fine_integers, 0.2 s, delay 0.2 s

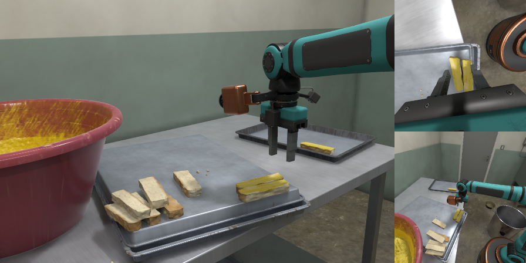R 619 290 144, 0 0 -100, -77 -64 1, 48. Camera -231 387 442, 95 12 -27, 12 -99 -3
61856,28970,14449,28414,-13285,-37,4838

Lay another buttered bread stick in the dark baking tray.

64400,28124,9049,29669,-10267,44,4838
